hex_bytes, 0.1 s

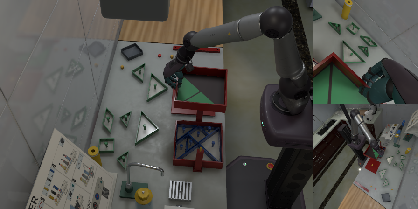R 82 1127 1063, 27 96 1, -96 27 -2, 0, tips 17 39 124, 22 55 126, 4 53 124, -12 49 121, -28 51 109. Base. Camera 1363, 0 76 65, 100 0 0

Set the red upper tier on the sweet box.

90F81F8168197FB807FFF800800800800800800800800800800800800800800800800800800
